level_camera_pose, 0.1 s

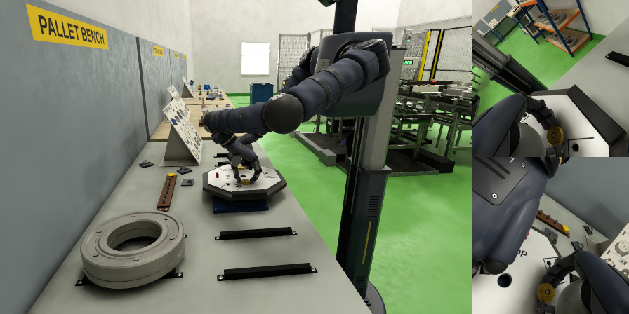R 18 384 1021, 0 100 0, -99 0 12, 28, tips 15 24 124, 24 68 125, 5 68 126, -10 43 56, -22 42 51. L 32 382 882, 0 100 0, -100 0 1, 29, tips 15 -25 124, 24 -69 125, 7 -69 125, -10 -43 56, -22 -41 51. Base. Camera 463, 0 32 95, 100 0 0
R505596505500600500401500512028t500500500i500500500m500500500r500500500l500500500 L508596471500600500400500501029t500500500i500500500m500500500r500500500l500500500 B500500500

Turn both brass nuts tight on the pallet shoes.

R505596505500600500401500512037t500496500i500504500m500506499r500499502l500499501 L508596471500600500400500501032t500503500i500498500m500498500r500500501l500500501
